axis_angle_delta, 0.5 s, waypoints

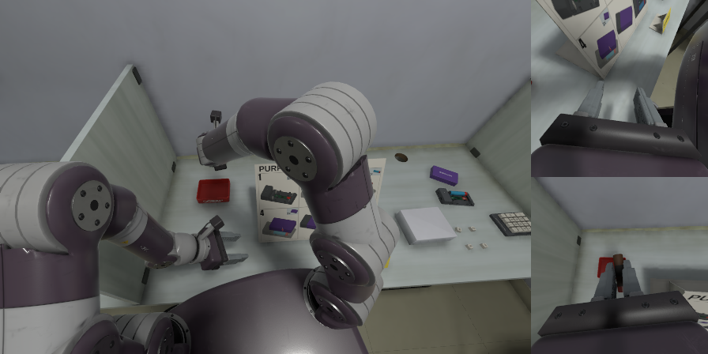R 498 -4 288, 66 -1 -75, -1 -100 0, 17. L 249 -3 154, 9 -70 -71, -99 -14 1, 54. Base. Camera 14 -19 773, 59 -16 -79, -26 -96 0

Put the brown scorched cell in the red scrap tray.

right position: 6.3 6.4 -17.2; rotation: 0.08 0.99 -0.14 7.7; gripper: 0.0
left position: 0.0 0.0 0.0
base: 0.0 0.0 0.0
